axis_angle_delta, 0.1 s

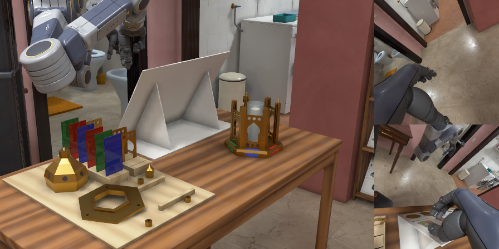R 278 -172 282, 1 10 -99, -4 99 10, 14, tips 15 32 125, 24 61 126, 6 61 125, -10 40 66, -21 39 60. L 243 549 171, 0 0 -100, -50 -86 0, 96, tips 15 12 123, 21 -106 124, 4 -106 125, -13 -107 122, -28 -104 102. Base. Camera 255 -1500 553, 14 93 -33, 99 -14 1

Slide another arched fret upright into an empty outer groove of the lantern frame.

right position: -4.5 -0.2 -0.9; rotation: 0.01 0.05 1.00 16.3; gripper: 1.4; thumb: 0.0 0.0 0.0; index: 0.0 0.0 0.0; ring: 0.0 0.0 0.0; little: 0.0 0.0 0.0
left position: 0.0 0.0 0.0
base: 0.0 0.0 0.0
